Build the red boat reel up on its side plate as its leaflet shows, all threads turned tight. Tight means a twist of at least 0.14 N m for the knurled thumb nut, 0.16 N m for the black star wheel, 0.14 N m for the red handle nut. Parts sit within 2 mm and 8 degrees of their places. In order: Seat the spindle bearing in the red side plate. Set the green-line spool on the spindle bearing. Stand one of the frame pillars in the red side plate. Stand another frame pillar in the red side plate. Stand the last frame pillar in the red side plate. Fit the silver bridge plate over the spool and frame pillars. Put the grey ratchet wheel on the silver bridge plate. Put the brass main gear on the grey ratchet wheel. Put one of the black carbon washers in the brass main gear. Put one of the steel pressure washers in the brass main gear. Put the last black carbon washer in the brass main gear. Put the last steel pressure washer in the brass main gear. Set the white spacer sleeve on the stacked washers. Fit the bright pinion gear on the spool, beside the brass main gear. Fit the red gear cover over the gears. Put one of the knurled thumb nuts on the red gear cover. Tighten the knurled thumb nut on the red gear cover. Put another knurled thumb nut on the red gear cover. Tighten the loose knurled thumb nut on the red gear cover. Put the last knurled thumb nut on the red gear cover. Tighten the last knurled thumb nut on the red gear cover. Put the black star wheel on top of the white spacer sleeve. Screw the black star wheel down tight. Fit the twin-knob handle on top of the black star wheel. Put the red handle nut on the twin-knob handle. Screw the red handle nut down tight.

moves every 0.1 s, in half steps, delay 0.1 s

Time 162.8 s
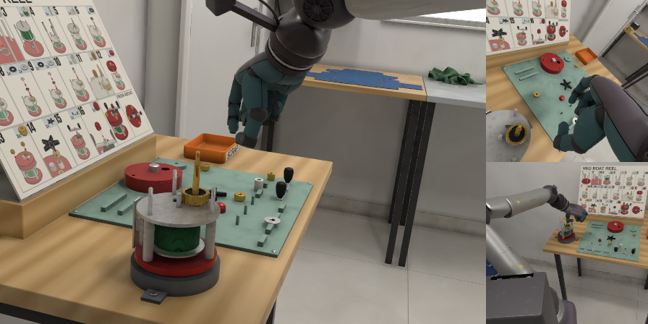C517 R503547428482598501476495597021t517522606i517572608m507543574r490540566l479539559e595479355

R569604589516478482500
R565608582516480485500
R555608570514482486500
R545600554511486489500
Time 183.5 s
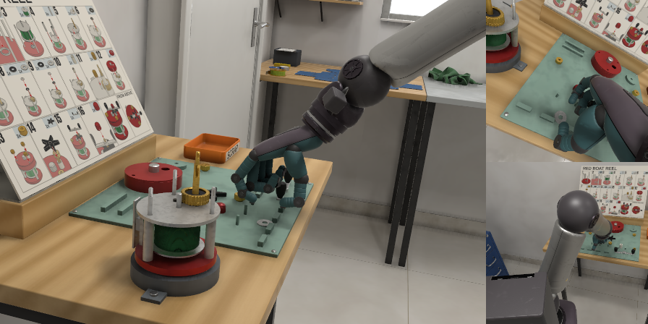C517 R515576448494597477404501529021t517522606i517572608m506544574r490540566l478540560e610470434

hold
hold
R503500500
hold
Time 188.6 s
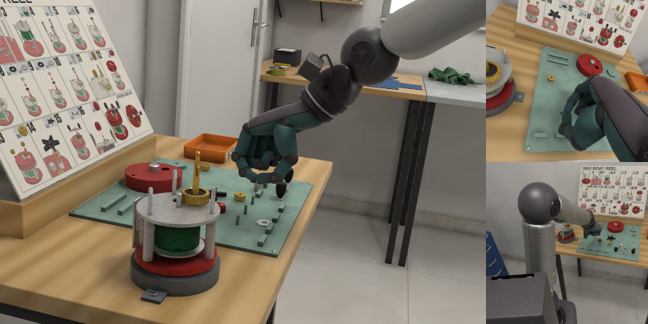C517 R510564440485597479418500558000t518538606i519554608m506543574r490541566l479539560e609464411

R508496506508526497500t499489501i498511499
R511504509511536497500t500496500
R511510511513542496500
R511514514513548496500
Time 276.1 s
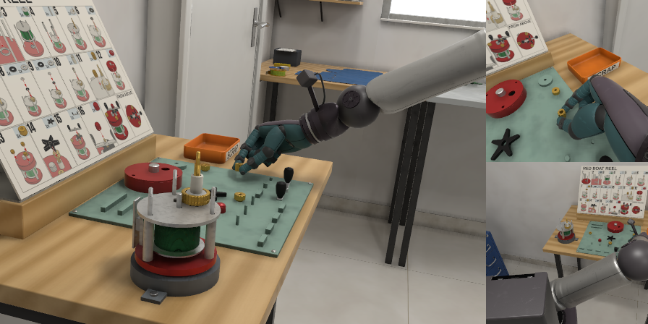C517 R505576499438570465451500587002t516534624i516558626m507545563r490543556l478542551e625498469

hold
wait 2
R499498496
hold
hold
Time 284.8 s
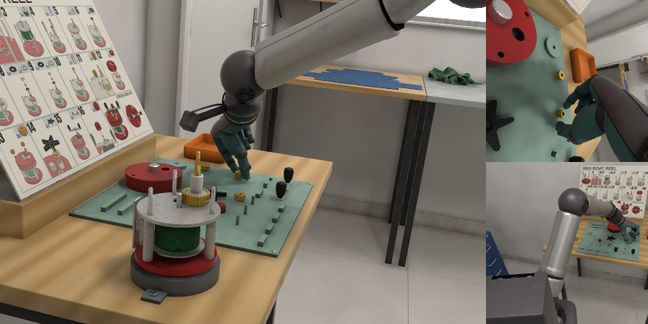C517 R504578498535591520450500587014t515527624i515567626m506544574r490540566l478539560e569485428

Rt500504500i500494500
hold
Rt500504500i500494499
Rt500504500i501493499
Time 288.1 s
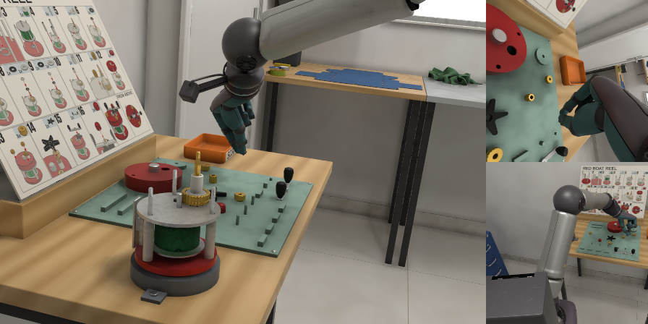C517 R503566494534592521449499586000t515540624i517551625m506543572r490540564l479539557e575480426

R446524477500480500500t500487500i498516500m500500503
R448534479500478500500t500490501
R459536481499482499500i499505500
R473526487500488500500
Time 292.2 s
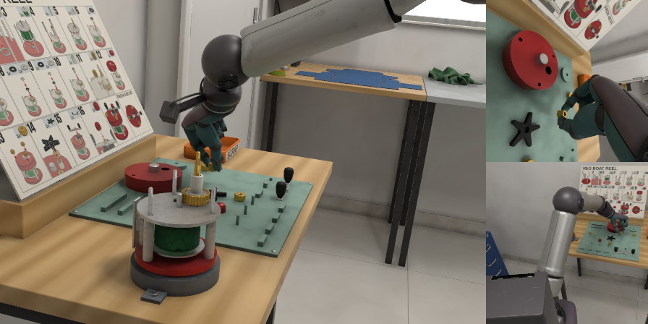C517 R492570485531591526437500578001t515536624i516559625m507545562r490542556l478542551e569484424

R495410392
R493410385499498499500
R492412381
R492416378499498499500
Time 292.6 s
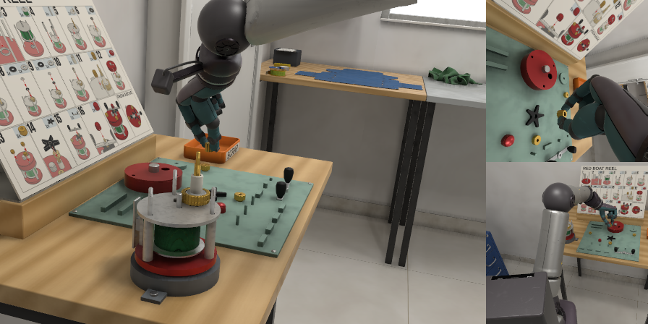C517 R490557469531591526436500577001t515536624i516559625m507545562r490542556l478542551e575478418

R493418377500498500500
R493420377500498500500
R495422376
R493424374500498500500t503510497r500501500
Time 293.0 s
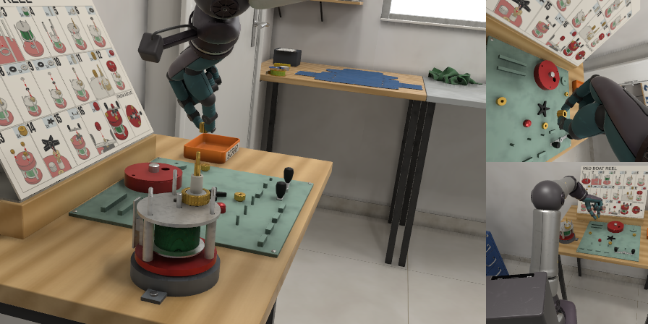C517 R489544450531591526436500576001t515536624i516559625m507545562r490542556l478542551e578474410

R492432370e502496467
R494442366499496499500
R494460363
R492484361
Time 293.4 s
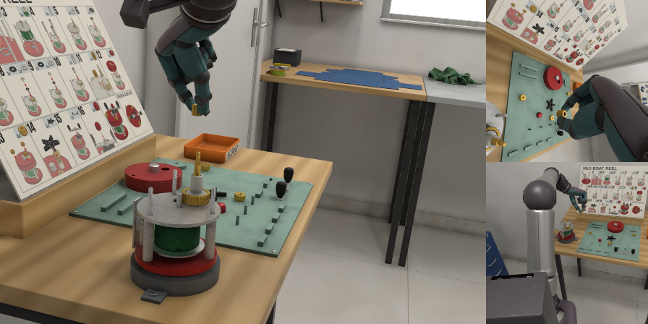C517 R487534430530591527434500576002t516535624i516559625m507545562r490543556l478542551e580473405

R493522374500498500500
R493558394
R496584425
R499592453
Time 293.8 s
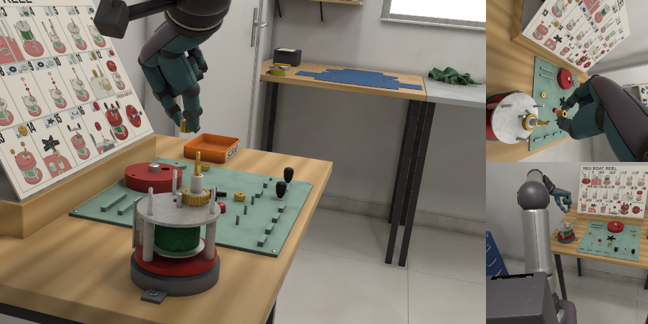C517 R486538411530591527434500575002t516535624i516559625m507545562r490543556l478542551e576475399

R500580475
R503562489
R501538496
hold
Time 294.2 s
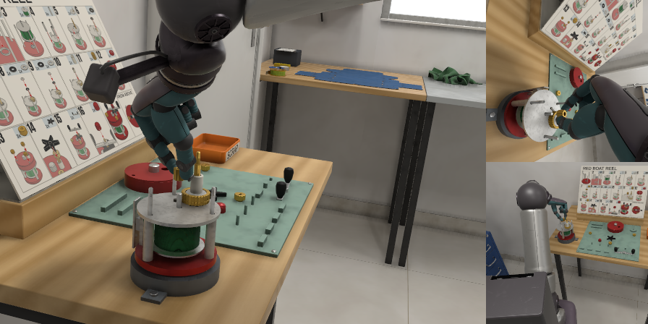C517 R485550406530591527434500575002t516535624i516559625m507545562r490543556l478542551e573477396

R501508501
hold
hold
hold
hold
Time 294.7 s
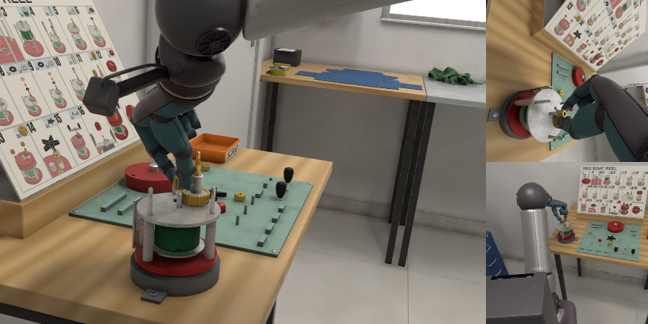C517 R485552406530591527434500575002t516535624i516559625m507545562r490543556l478542551e572477396

hold
R503498503
R501498504
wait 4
R503502503
R503506503
R503508503
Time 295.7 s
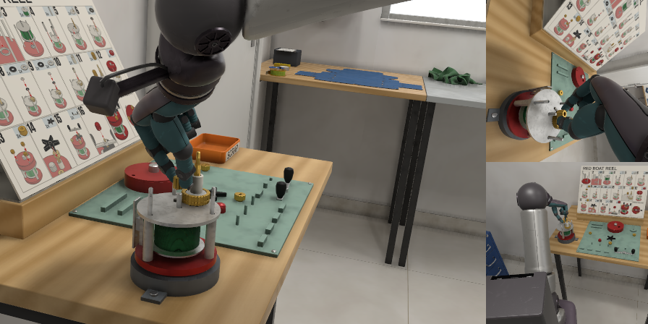C517 R485552406530591527434500575002t516535624i516559625m507545562r490543556l478542551e572477396

R501508501
R501506501
R501504501
R501504501e496502507
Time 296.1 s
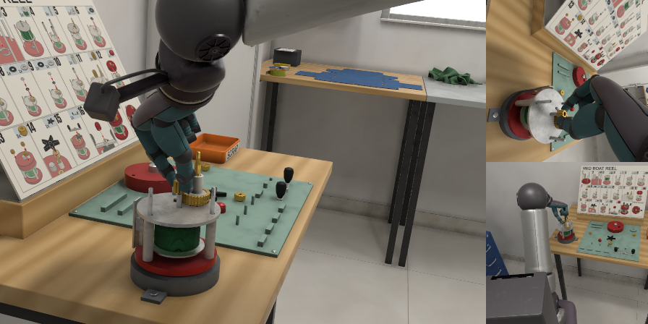C517 R485553406530591527434500575002t516535624i516559625m507545562r490543556l478542551e572478396

R501504501
R501506501
R503508500
R503510500
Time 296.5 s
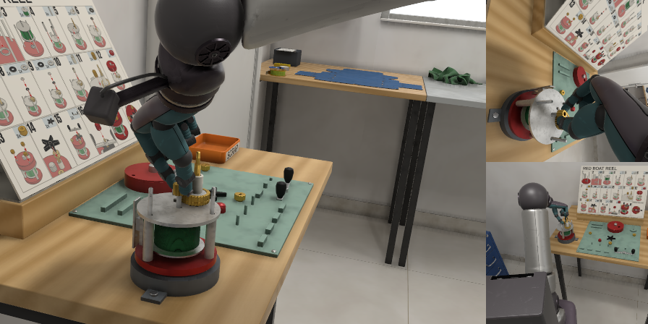C517 R485554406530591527434500575002t516535624i516559625m507545562r490543556l478542551e571478397

R503510500
R501510501
R501510501
R501512501
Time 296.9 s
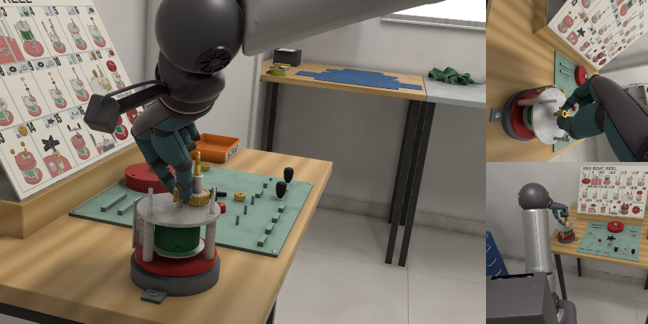C517 R486556406530591527434500575002t516535624i516559625m507545562r490543556l478542551e571478397

R503512500t502508498i501492498
Rt500503499i500497499
Rt500499500i500501500
Rt500497500i500503500
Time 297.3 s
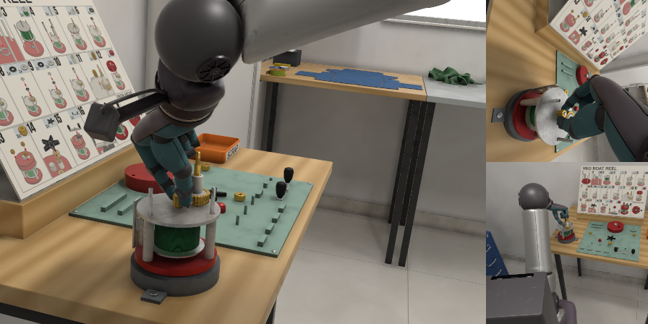C517 R486557406530591527434500575002t516535624i516559626m507545562r490543556l478542551e571478397

R501500501t500496500i500504500
hold
Rm500500502r500499502l500499501
Ri499501500m500499507r500500504l501497503
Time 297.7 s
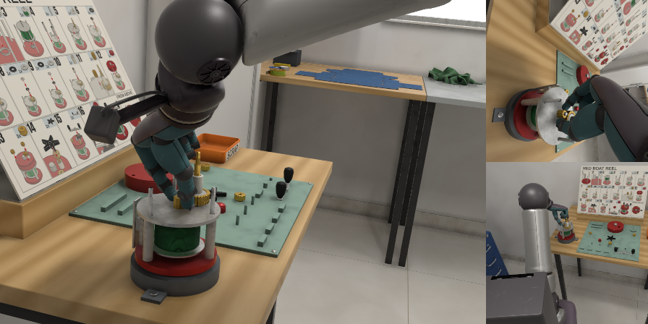C517 R486558406530591527434500575008t516531624i516563626m507545562r490543556l478542551e570478397

Rt499499500m500499509r500499504l501498505
Rr500498507
Rm499500505l500500502
Rt500499500r500499504l500500502
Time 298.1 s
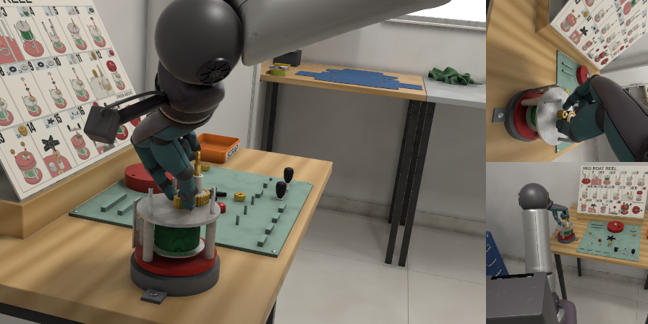C517 R486558406530591527434500575009t515530624i515564626m507544571r490541561l479539555e570478397

Rr500500502
Rm500500502
Rr500500501l501500502
R501494501t500496500i500504500m500500501
R501476501
R503452503l500500501
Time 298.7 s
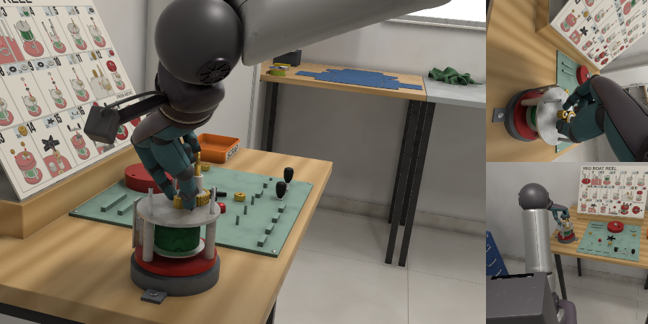C517 R486558406530591527434500575011t515529624i515565626m506543574r490540566l479539558e570478397

R500422508l500500501
R499398518499500501500
R493388541496500504500
R487392566494500506500
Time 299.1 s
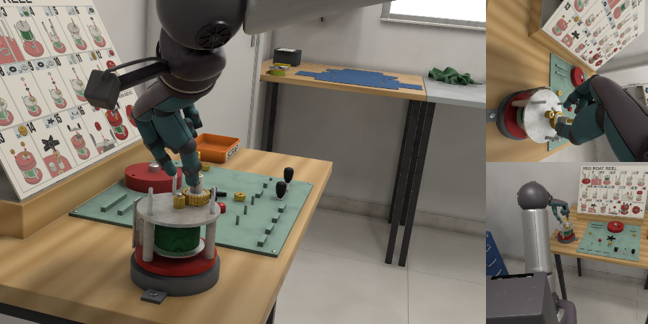C517 R485548407530591527434500575015t515526624i516568626m506543574r490540566l479539559e573477397

R480420599491500508500
R475456620490500513500
R471494633489502514500e503500554
R471522636487502516500e497506557
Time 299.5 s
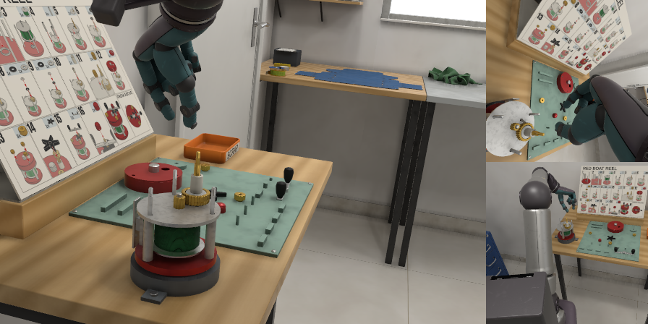C517 R482535419527594523434500575015t515526624i516568626m506543574r490540566l479539559e576475401

R471544636489502514500e490512558
R473556631489502514500
R474564627489502514500
R475570626489502514500
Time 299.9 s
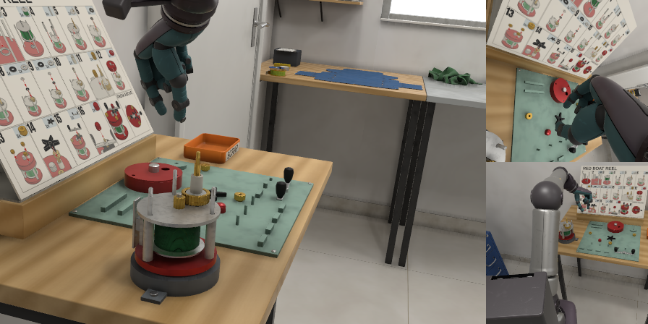C517 R477540439520597517434500575015t515526624i516568626m506543574r490540566l479539559e575476410

R475572626489500514500
R474572624490500516500
R474572624490500516500
R475570620491502514500
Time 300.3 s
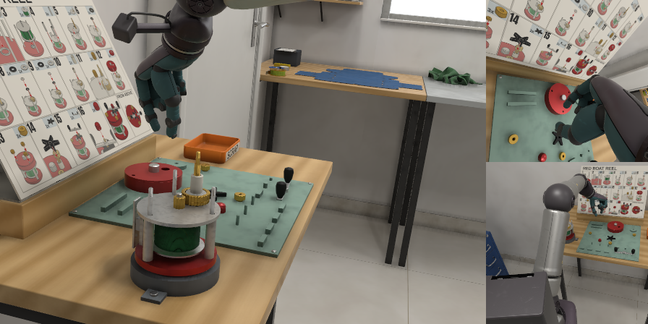C517 R473551458514598511435501576015t515525624i516568626m506543574r490540566l479539559e572480419

R478564609490502513500
R481558595491502511500e477546562
R486546573e484540552
R490534552496500507500
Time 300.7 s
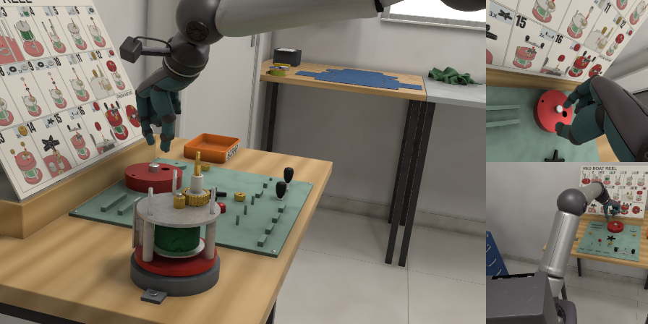C517 R469562476507600505435501576015t515525624i515568626m506543574r490540566l479539559e567487428

R494520531
R499510516
hold
hold
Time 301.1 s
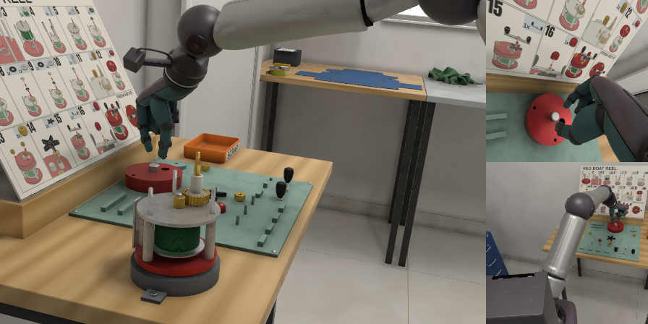C517 R467566482504600503435500576015t515525624i516568626m506543574r490540566l479539559e566491434

hold
hold
hold
R503498497
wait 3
R500514497
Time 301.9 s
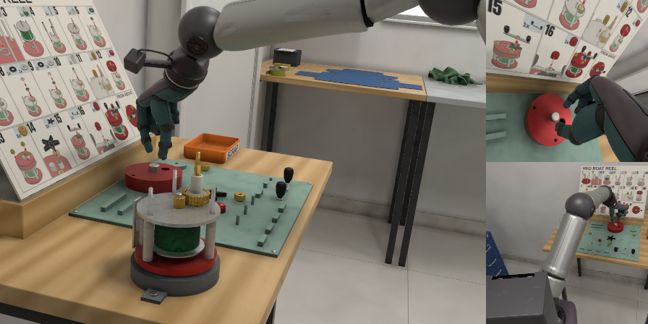C517 R467566482504600503435500576015t515525624i515568626m506543574r490540566l479539559e566491434

R500528497
R501538496500502500500
R501534499
R501522499
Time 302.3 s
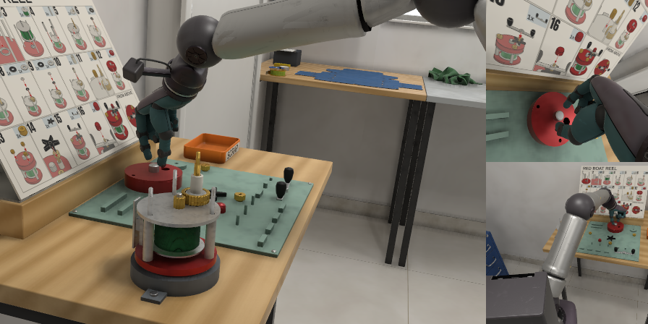C517 R467571482504600503436500577015t515525624i516568626m506543574r490540566l479539559e565492433

R501510499
hold
Rt500505500i500495500
hold
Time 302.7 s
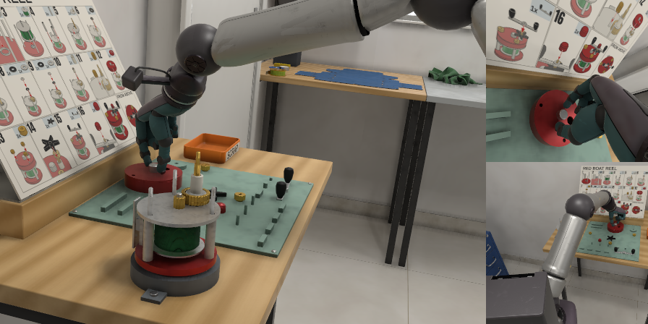C517 R467573482504600503436500577015t515526624i516568626m506543574r490540566l479539559e564492433

Rt500505500i500495500
Rt500504500i500494500
Rt500504500i500494500
Rt500504500i500499499
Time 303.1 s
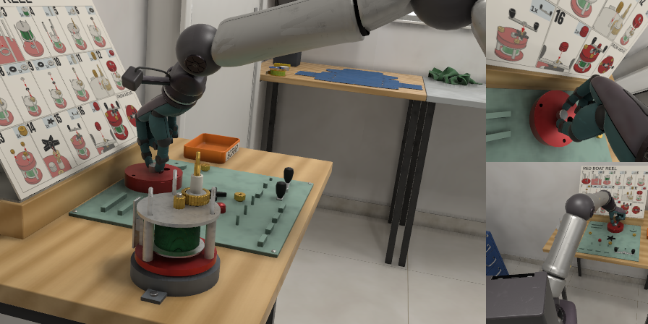C517 R467573482504600503436500577007t515531624i515562626m506543574r490540566l479539559e564492433

Rt500503499i500495498
Rt501508498i502490497m500500498r500500498l500500498
Rt501513495i502485495m500500497r500500497l501500497
Rt501514495i502485495m500500497
Rt501515495i502485495m500500497r500500497l501501497
Rm500500497r500500497
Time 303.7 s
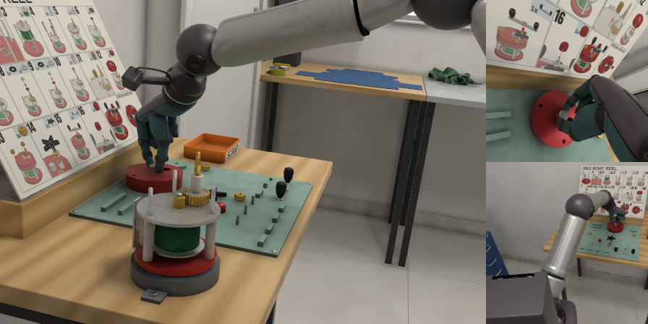C517 R467573482504600503436500577005t515532624i516560625m506544572r490540563l479539557e564492433

Rm500500497l500500498
Rm500500497r500500497l500500498
hold
Rm500500497r500501497l500501498
hold
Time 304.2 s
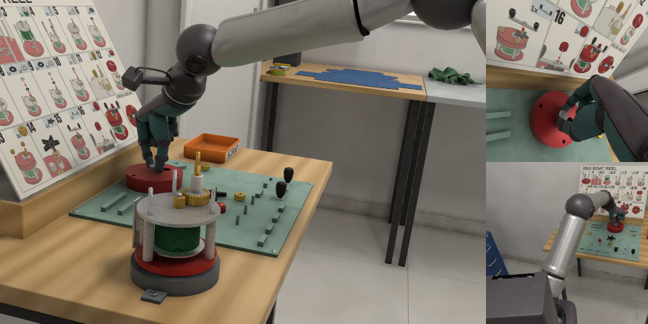C517 R467573482504600503436500577005t515532624i516559625m506544568r490540559l479540553e564492433

Rm500500497r500501498l500501498
hold
R501496499m500501497r500501499l500501499
R503482494
R504464487
R510442468r499501499
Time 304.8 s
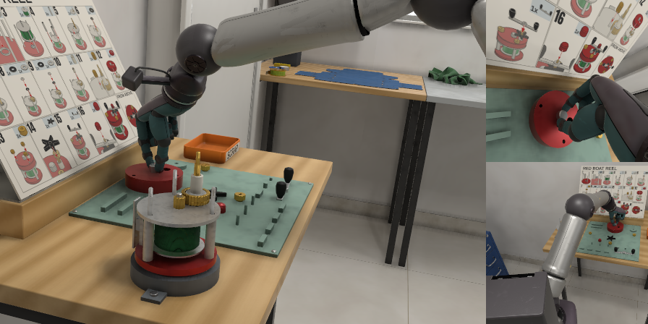C517 R467572482504600503436500577005t515532624i516559625m506545563r490542557l478542551e564492433

R516428445
R523418418
R527414400
R530414386
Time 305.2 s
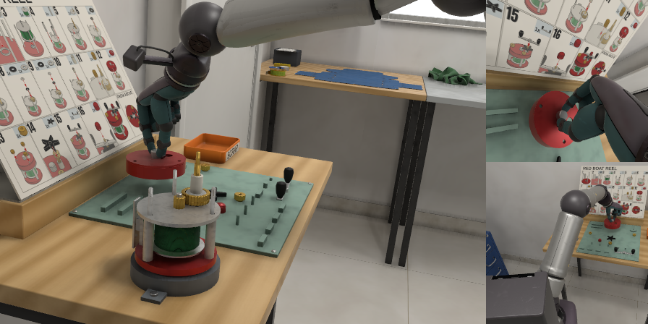C517 R469563475504600504436500577005t515532624i516559625m506545563r490542556l478542551e568487429

R532418379
R533420374e550452445
R534424373e550456448
R534426373e550462451
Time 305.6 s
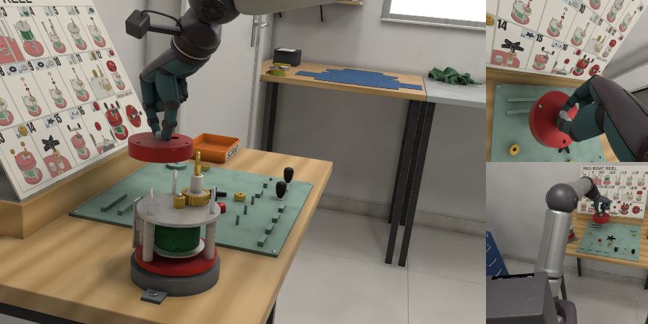C517 R473550457504600504436500577005t515532624i516559625m506545563r489542556l478542551e576478419

R536428371e547466451
R536432371e544472454
R536434369e541476456
R536440369e536480459
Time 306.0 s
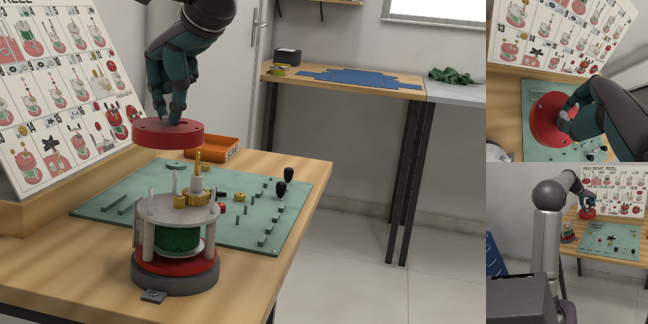C517 R478540437504600504436500577005t515532624i516559625m506545563r489542556l478542551e583472411

R536446369e531484463
R533464377
R529482393
R522506422
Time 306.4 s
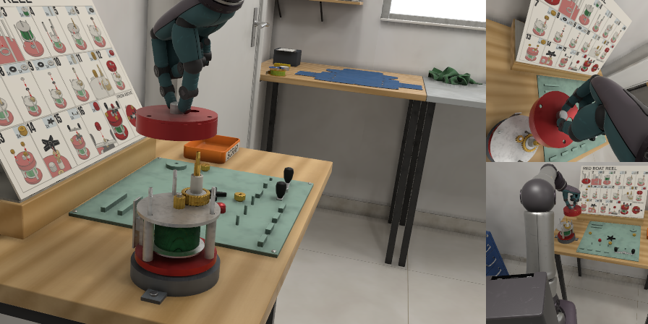C517 R483531417504600504436500577005t515532624i516559625m506545563r489542556l478542551e589469405

R516518451
R509520475
hold
R503504497
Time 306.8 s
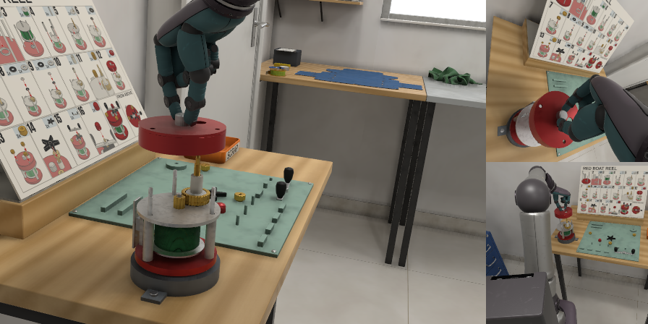C517 R485533407504600504436500577005t515532624i516559625m506545563r489542556l478542551e590469403

hold
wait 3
R501498504
hold
hold
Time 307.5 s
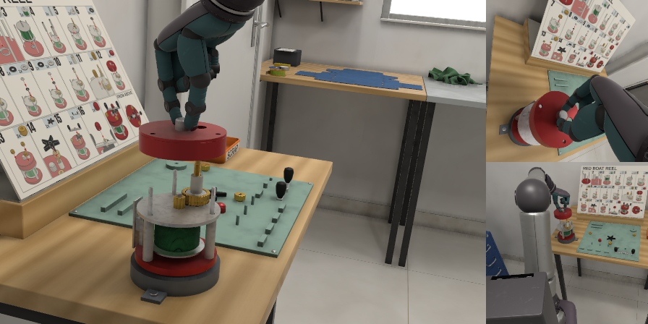C517 R485534407504600504436500577005t515532624i516559625m506545563r489542556l478542551e589469403

R503512503500500503500
R503526503501500504500
R503532503500500506500
R503530503
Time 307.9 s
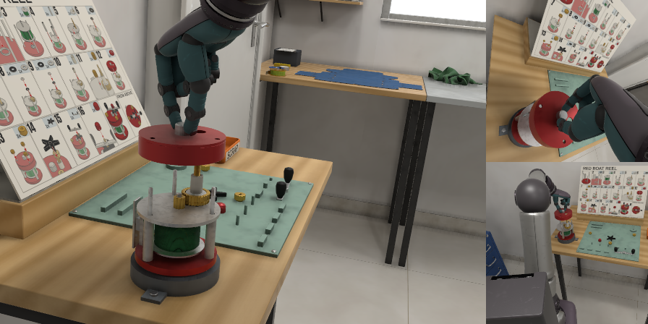C517 R486536407503600504436499577005t515532624i516559625m506545563r489542556l478542551e590469403

Rt502515495i502486495
hold
hold
hold
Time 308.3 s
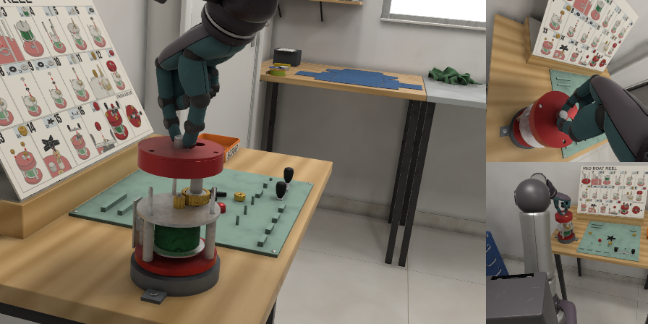C517 R485539407502600504436498577005t515532624i516560625m506545563r489542556l478542551e590468403

hold
R503500500501498501500
R503502500501496501500
R503506500501494501500
R503510500
R503512500
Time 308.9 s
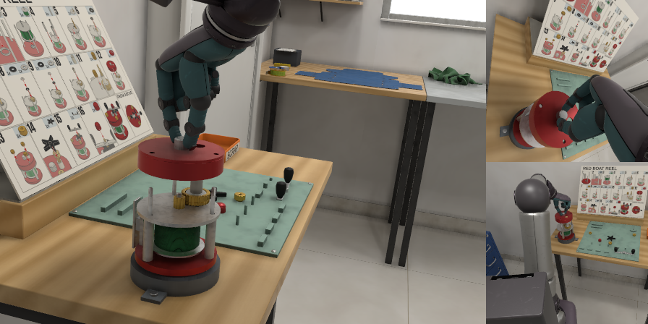C517 R486540407501600504435498576005t515532624i516560625m506545563r489542556l478542551e590468403

R503512500
R501514501
R501514501
R501514501
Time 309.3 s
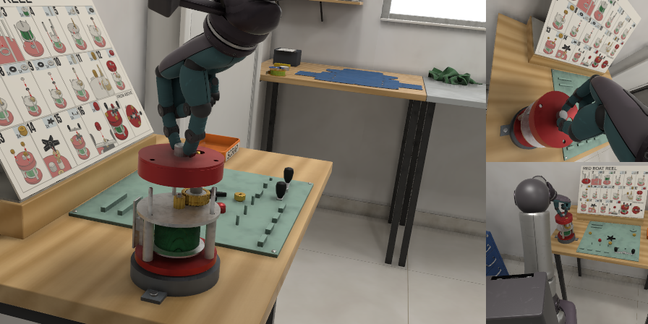C517 R486542407501600504434497575005t515532624i516560625m506545563r489542556l478542551e590468403

R501514501
R501514501
R501514501
R503514500
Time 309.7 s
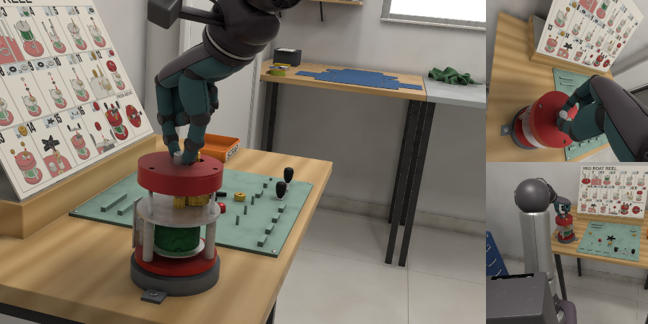C517 R486544407501600504434497575005t515532624i516560625m506545563r489542556l478542551e589469403

R503514500
R501514501
R501514501
R501514501
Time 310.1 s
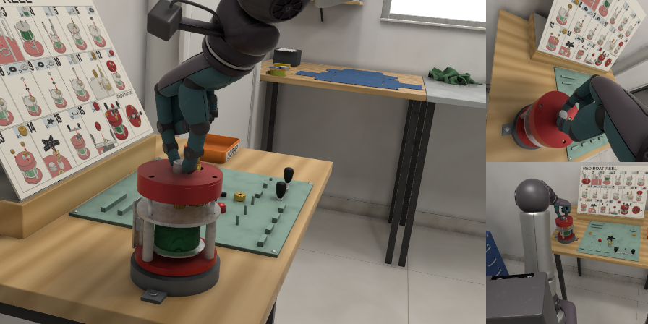C517 R486547407501600504434497575005t515532624i516560625m506545563r489542556l478542551e589469402

R501514501
R501514501
R501514501
R501514501
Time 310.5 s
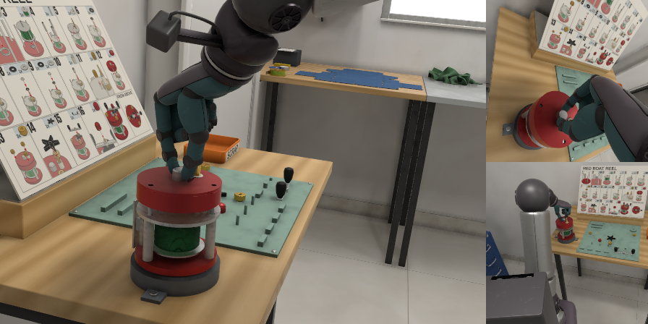C517 R486549407501600504434497575005t515532624i516560625m506545563r489542556l478542551e588469402

R501516501
R504514501t501507498i501493498
Rt499500500i500499500
Rt500498500i500502500
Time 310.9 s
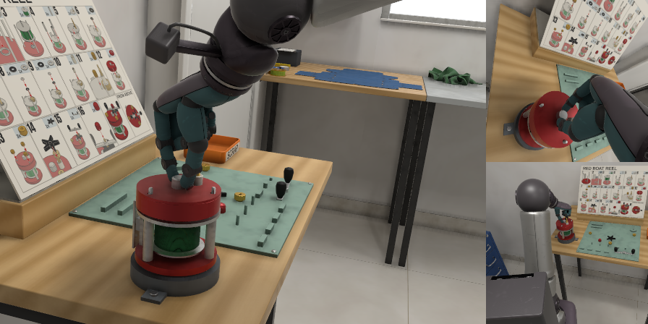C517 R485552407501600504434497575005t515532624i516560626m506545563r489542556l478542551e587470402

R501500501t500496500i500504500
Rt500494500i499507500m500500502r500499502l500499501
Ri499507499m500497504r501497503l500500503
Rt500498500i500504499m500500505r500498506l500499504
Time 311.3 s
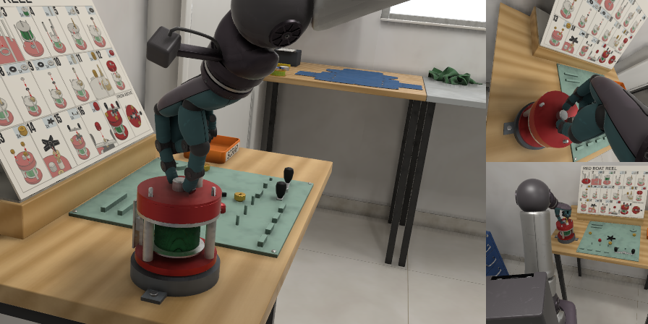C517 R486552407501600504434497575011t515528624i515564626m506545563r490542556l478542551e587470402

Ri500501500m500498506r500499504l501497504
Rm500500507r500500503l501498505
Rr500500502
Ri500499500m500501504r500500502
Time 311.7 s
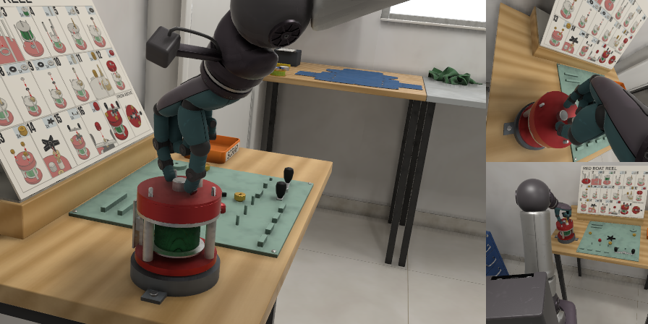C517 R486552407501600504434497575015t515526624i515568626m506543570r490540562l478539556e587470402

Rr500500502l500500502
Rr500500502
Rr500500502
hold
R501490501
R501478501
